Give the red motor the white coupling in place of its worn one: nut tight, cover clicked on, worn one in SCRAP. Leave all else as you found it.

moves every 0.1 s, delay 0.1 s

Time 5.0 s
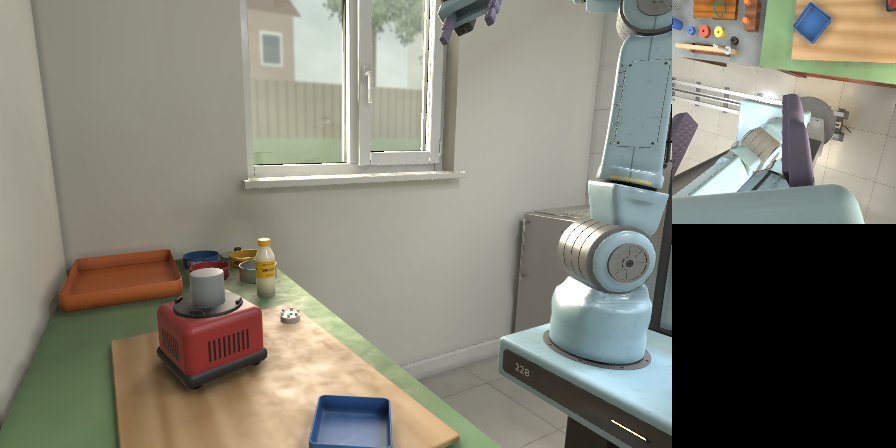C510 R544455448466574443430520568072e625446435

B500454500
B500465500
B501478500
hold
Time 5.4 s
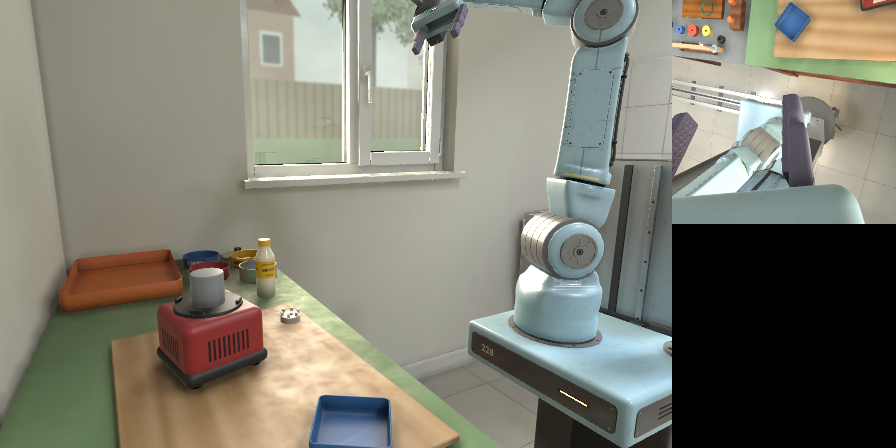C510 R537455463466574442430521568072e618446449

hold
hold
hold
hold
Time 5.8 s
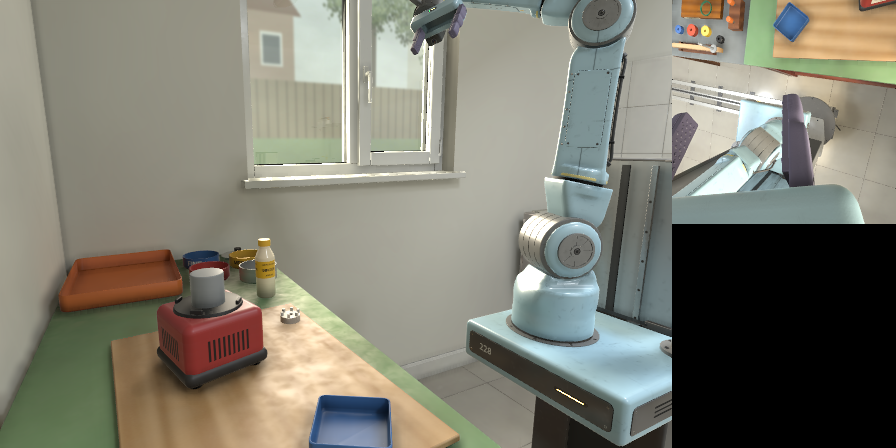C510 R537455462466574443430520568072e618446449

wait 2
R499501500
R494503500500501500500
R487506500500502501500
R475513499501503501500
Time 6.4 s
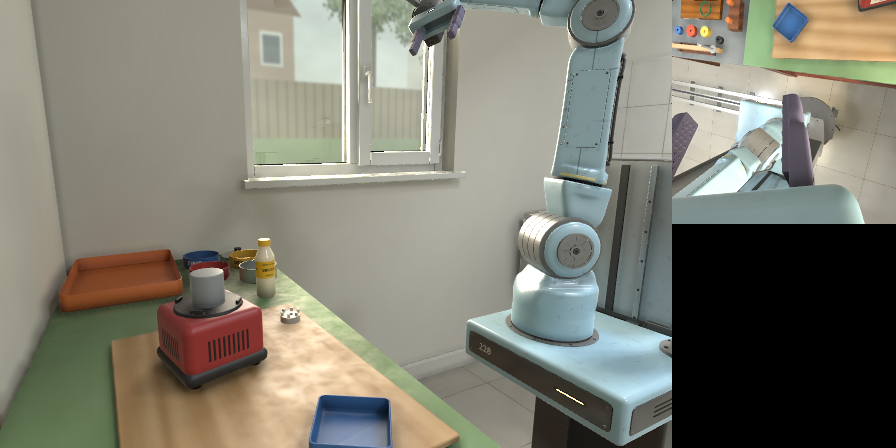C510 R535456462465574443430520569072e616446449

R465519499501505502500
R455524499501507502500
R449527499501508502500
R447528498501508503500
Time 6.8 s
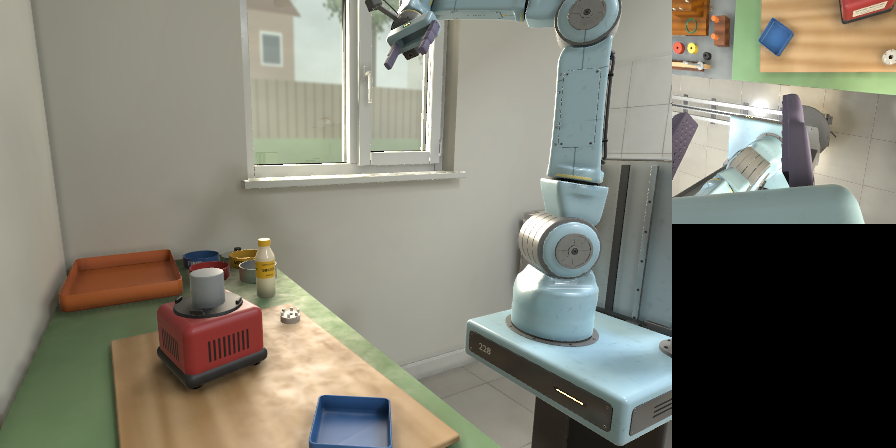C510 R519465462459574447436517575072e607445448

R447528498502508503500
R446529499502508503500
R446529499501508503500
R446529499502508503500
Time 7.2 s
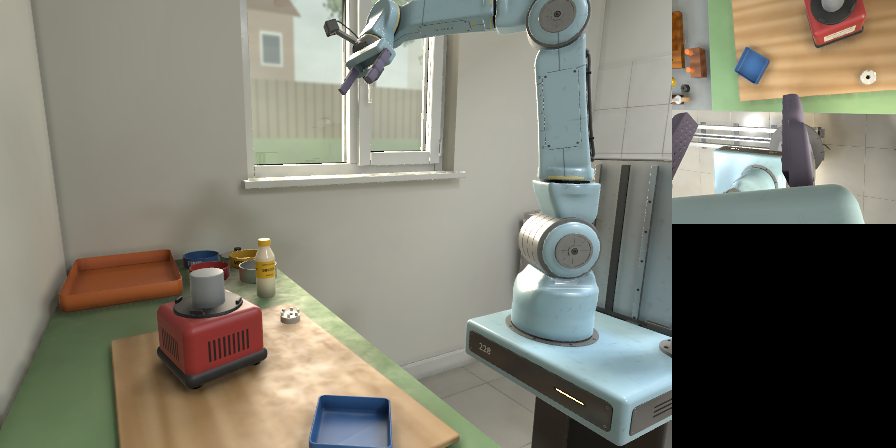C510 R496477462450574454444513582072e592446448

R447528498502508503500
R446528498502508503500
R446529499502508503500
R447528499502508503500
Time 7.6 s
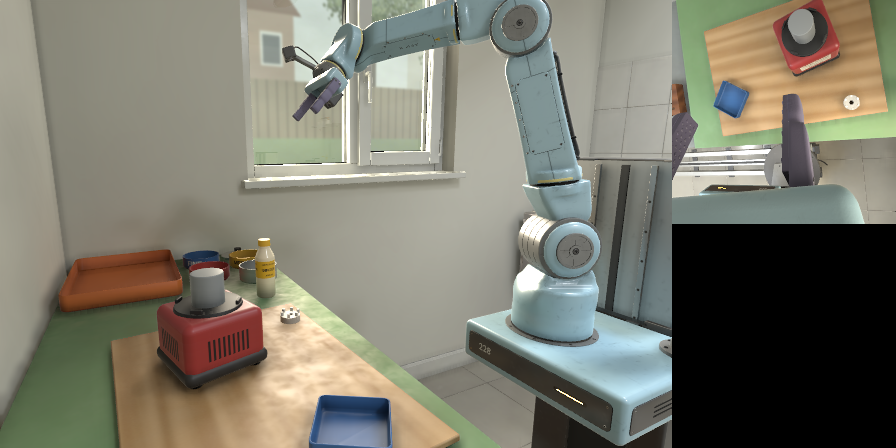C510 R473490461443573463454509588072e575450448

R447528499502508503500
R447528498502507502500
R446529499503507502500
R446529499503508503500
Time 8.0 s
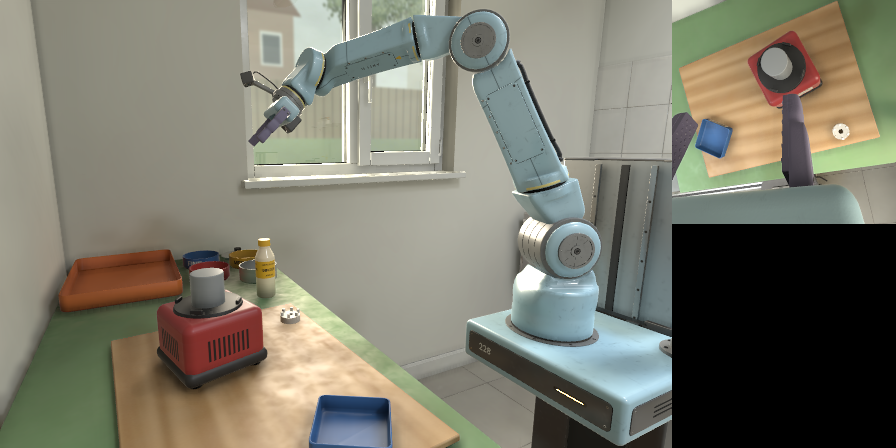C510 R450502461437572472464506593072e555458446

R448528498502508503500
R453525498502507502500
R459522499502506502500
R471515499502504502500
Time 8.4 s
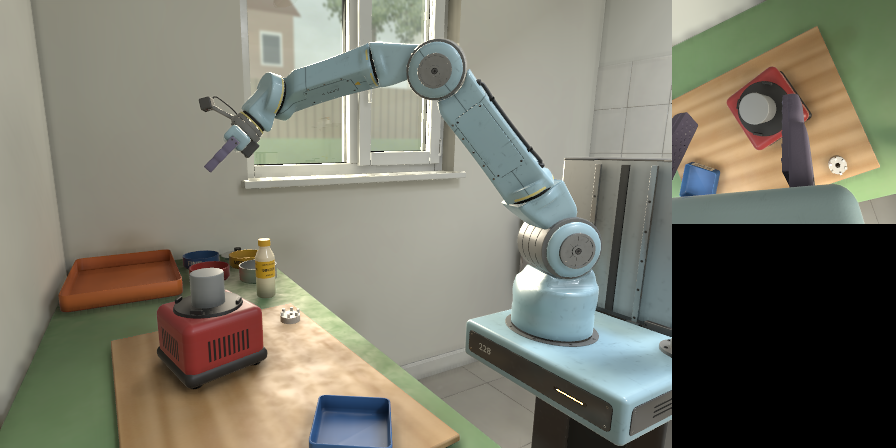C510 R431513461433571480474502596072e542467444

R482509499501502501500
R493503499
hold
R500499500
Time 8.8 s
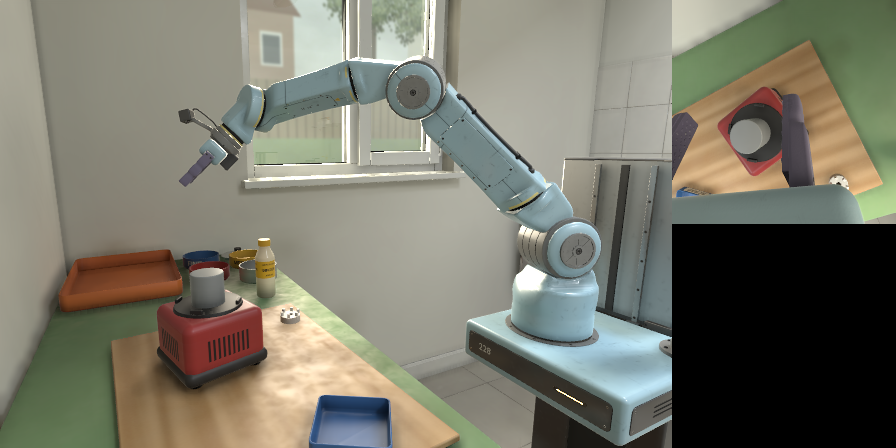C510 R422518460431571484478500598072e534474443

hold
R500501500
R502506498500499500500
R505513495501498500500
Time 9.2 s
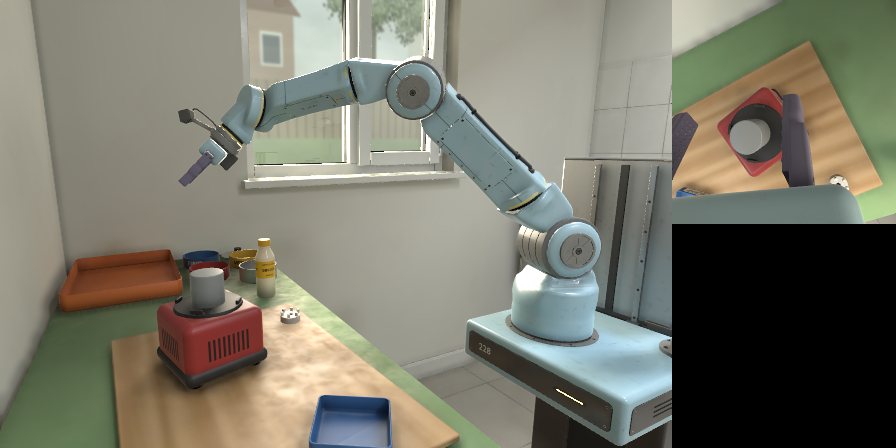C510 R422518460431571484478500597072e534474443

R508526490501495499500
R512538485500493498500
R515547484501492498500
R516549482501491498500
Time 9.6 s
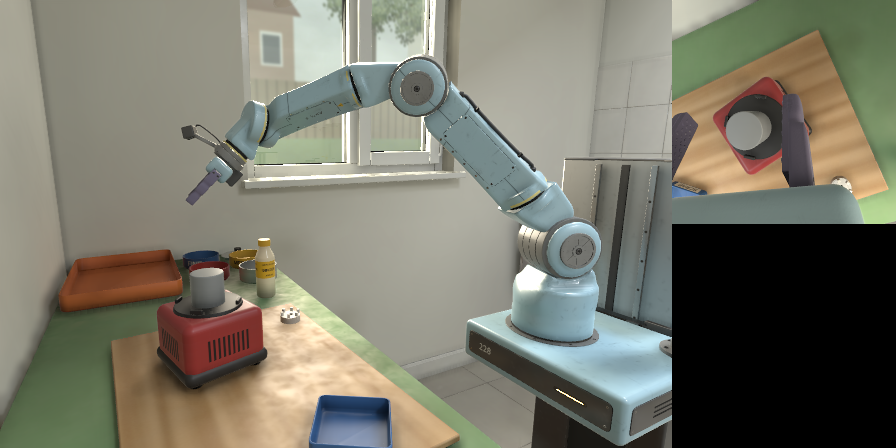C510 R426531455434572479470500595072e536472443

R516547482501491498500
R514542485501492498500
R511531489500494499500
R506519493500497499500
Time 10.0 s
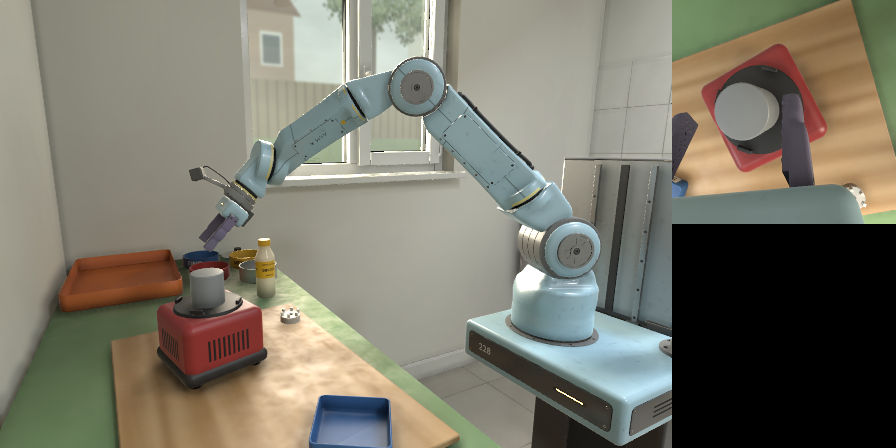C510 R433550448439574472458499591072e534474446

R503509497
R501503499500499500500
hold
hold
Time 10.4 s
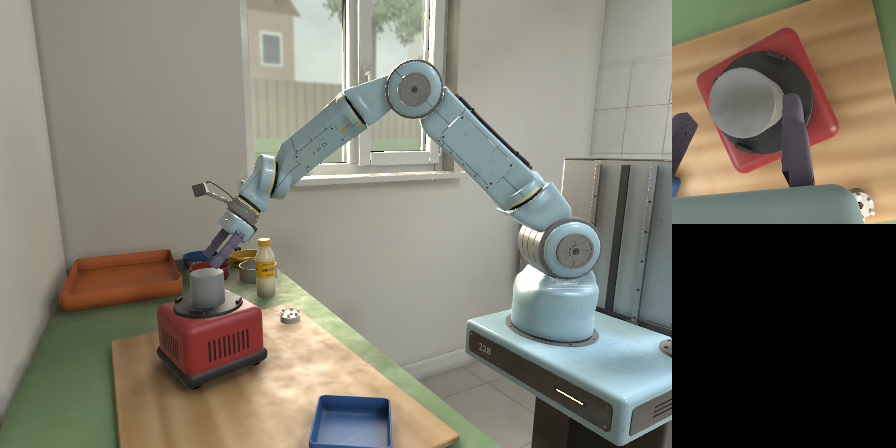C510 R434554447440574471456499590072e534474446

R501504497499500499500
R501510496
R497517495
R492523495
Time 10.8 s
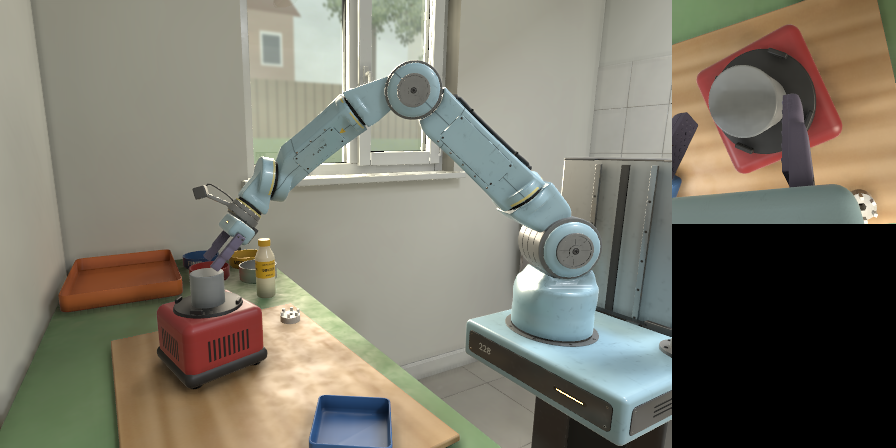C510 R434557446440574470456500590072e532476447

R491523494
R492520493
R495514494
R497510496
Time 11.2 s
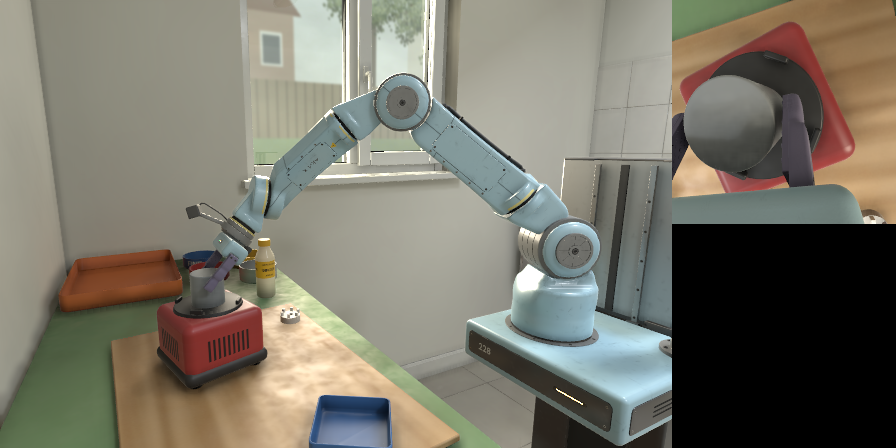C510 R431566443440575470456500590072e527481447

R498505498
hold
hold
R500500500500501500460
